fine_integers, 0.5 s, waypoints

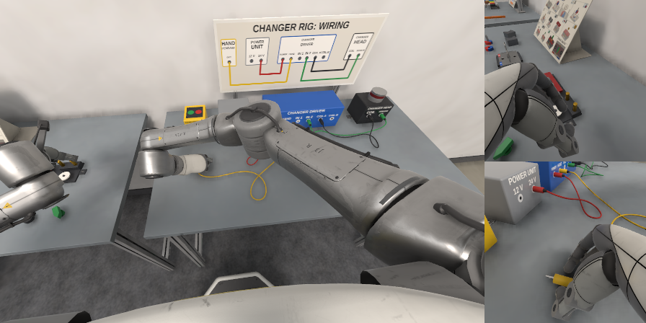R 604 111 6, 51 5 -86, 3 -100 -4, 13, tips 16 30 122, 18 71 124, 7 47 80, -11 43 71. L 563 496 156, 56 -11 -82, -20 -98 0, 10, tips 17 -32 122, 18 -70 123, 7 -47 80, -11 -43 71. Base. Head -7 53. Camera 129 -5 626, 60 -7 -80, -12 -99 0
60405,11127,586,-29791,-286,-8247,1283,1634,3030,12225,1789,7123,12355,706,4743,7994,-1099,4318,7121,56285,49628,15557,29245,-2921,9263,1011,1662,-3210,12232,1834,-6982,12336,687,-4699,7999,-1102,-4309,7103,0,0,0,-1202,9229

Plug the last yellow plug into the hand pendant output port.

60438,11124,195,-29607,-337,-9037,1287,1648,3015,12224,1786,7110,12348,704,4745,8006,-1101,4318,7131,56283,49606,15566,29255,-2925,9261,983,1675,-3245,12187,1831,-6976,12337,682,-4728,7935,-1104,-4308,7112,5,15,-1,-1195,9225
